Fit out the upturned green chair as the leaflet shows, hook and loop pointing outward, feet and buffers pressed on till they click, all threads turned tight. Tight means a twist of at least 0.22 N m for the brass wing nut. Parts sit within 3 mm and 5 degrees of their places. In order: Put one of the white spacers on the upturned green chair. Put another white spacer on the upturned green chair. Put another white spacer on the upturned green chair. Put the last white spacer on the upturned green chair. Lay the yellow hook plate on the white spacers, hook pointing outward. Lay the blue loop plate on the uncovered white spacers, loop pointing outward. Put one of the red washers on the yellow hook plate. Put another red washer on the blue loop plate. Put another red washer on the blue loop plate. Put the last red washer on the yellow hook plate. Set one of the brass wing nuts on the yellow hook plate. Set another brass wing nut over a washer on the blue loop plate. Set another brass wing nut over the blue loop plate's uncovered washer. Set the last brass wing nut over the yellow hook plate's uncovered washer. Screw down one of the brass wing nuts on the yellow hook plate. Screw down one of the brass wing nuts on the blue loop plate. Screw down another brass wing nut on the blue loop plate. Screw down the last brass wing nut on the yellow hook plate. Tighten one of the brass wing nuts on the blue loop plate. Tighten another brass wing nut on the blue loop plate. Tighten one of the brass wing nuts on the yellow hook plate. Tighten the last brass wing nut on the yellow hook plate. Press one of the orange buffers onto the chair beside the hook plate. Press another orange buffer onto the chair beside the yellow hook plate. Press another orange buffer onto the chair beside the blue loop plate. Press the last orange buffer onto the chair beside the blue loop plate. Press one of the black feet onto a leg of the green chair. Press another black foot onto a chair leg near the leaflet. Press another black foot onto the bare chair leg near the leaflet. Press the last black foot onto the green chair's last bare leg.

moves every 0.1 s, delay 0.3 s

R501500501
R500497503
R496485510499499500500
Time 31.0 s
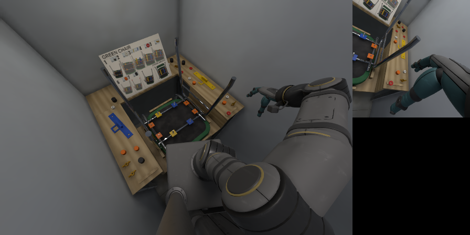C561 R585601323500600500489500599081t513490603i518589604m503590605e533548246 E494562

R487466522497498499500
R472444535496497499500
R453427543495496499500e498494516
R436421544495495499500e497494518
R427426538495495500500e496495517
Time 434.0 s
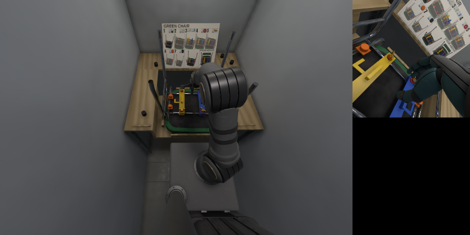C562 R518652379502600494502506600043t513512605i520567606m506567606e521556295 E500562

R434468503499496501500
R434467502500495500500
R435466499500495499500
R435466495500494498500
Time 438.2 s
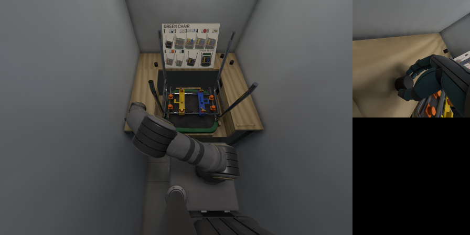C562 R441672349509600500471502596033t513517605i520562606m506563606e482574275 E500562

Rt500503499i500498499m500498499
Rt500510498i499496499m500497498
Rt502516496i499494498m500494497
Rt502518495i499492498m499493497
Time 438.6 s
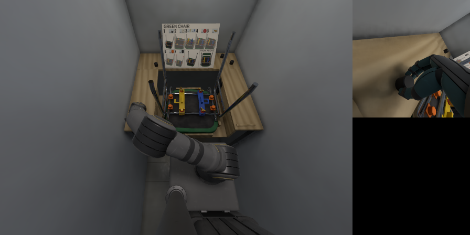C562 R441672349509600500471502596026t513518605i520557606m506557606e482574275 E500562

Ri499491497m499492497
Ri499491498
R500498501500499500500
R500489503m500492498
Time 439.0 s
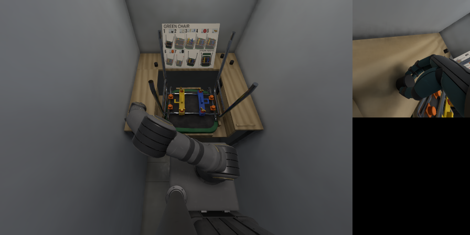C562 R441672349509600500471502596024t513521604i520557605m505557605e482574275 E500562

R500476504500497500500
R498459507500494499500
R497446510500489499500
R495436512499484499500
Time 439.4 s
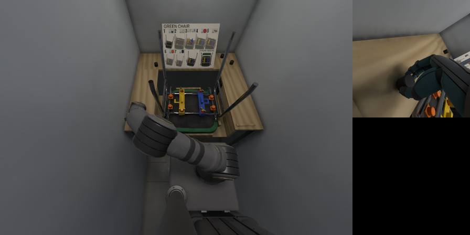C562 R441670349509600500470502595023t513521604i521557606m505557605e482574275 E500562

R496430514499480500500
R498427513498478501500
R501426511498477502500
R505425507498478503500
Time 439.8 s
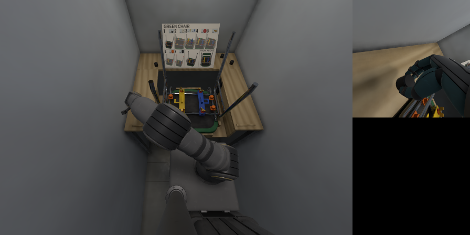C562 R440654351510600501459503591023t513521604i521557606m505557605e490566277 E500562

R510426504497479504500
R516426499497481504500
R522428496497483504500
R527430492498484503500
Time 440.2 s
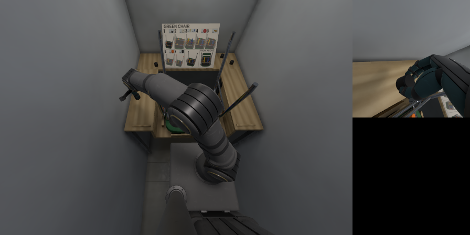C562 R440631354507600501439504579023t513521604i521557606m505557605e505557282 E500562

R532433490499485502500
R536436487500486501500
R540440486500487500500
R543446485501487499500
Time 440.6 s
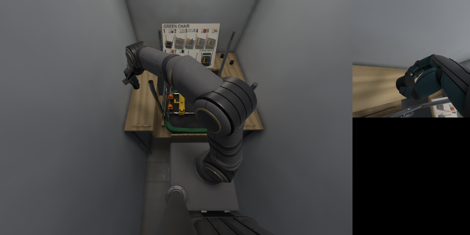C562 R447609353503600499425503566023t513521604i521557606m505557605e517551281 E500562

R543455485501487498500
R536473487501489498500
R528490490500491498500
hold
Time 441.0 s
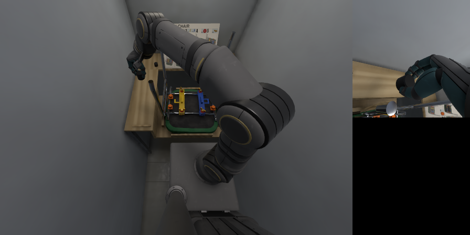C562 R459590348503600501416502554023t513521604i521557606m505557605e526548274 E500562

R509502498t501515496i498490497
hold
hold
R500501501
